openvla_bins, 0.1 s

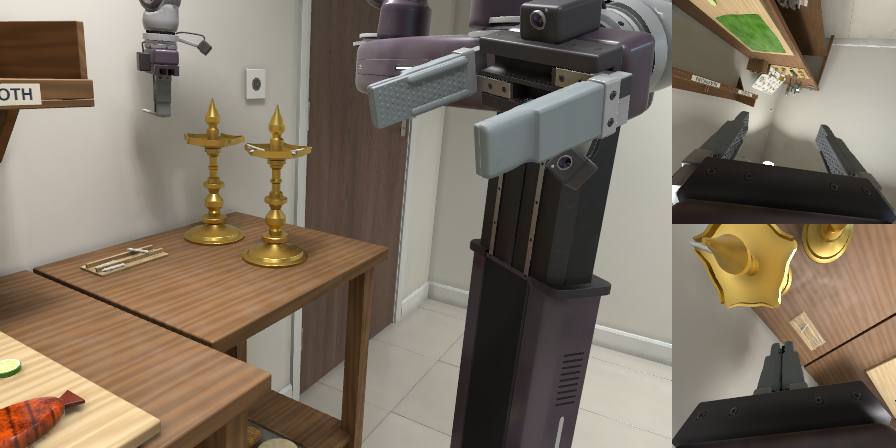R -364 -238 1127, -7 95 30, 49 29 -82, 6. L 58 -60 313, -87 37 -32, 46 39 -80, 94. Base. Camera 403, 5 -96 -28

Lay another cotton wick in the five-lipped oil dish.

133 126 138 125 150 133 0 128 128 128 128 128 128 255 128 128 128
